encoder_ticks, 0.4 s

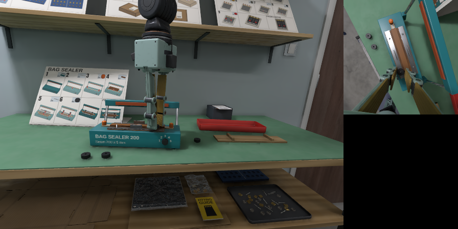R joints 41 29 118 0 33 -7, 520 -419 95, 0 0 -100, -56 -83 0, 31. Torso joints 25. Base. Camera 540 101 237, -14 -96 -23, -99 13 4
2510,2373,3395,2052,2424,1969,31,25,0,0,2048

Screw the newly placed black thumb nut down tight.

2509,2372,3396,2049,2421,1546,31,25,0,0,2048
